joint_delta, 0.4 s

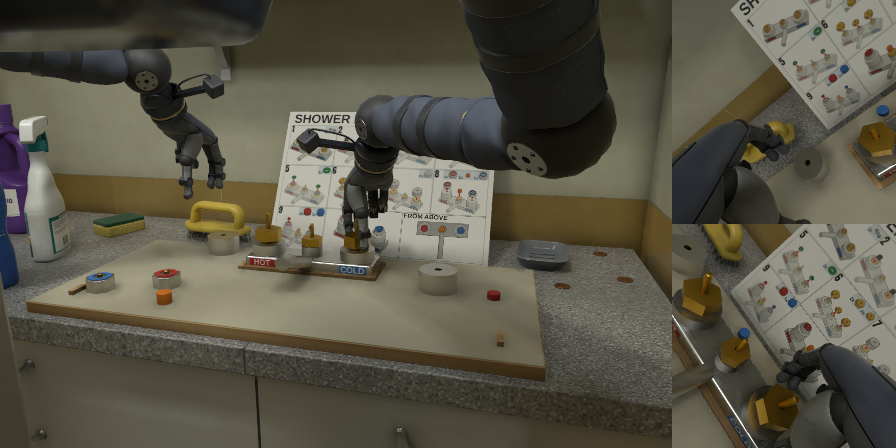R joints 36 21 -52 79 25 -55 25, 599 -80 80, 0 0 -100, 93 36 0, 60, tips 12 8 124, 24 83 126, 7 83 125, -10 41 66, -21 39 60. L joints 61 44 -83 95 36 -56 60, 595 193 156, 0 0 -100, -100 8 0, 72, tips 15 -3 124, 24 -90 125, 6 -90 125, -10 -40 66, -22 -39 59. Torso joints 907. Camera -262 -254 335, 94 23 -26, 23 -97 -1

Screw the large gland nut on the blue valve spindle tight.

R499500500504499496502498t503502500i500501500m500500500r500500500l501500499 L500502500502500501500501t500500500i500500500m499500500r500500500l500500500
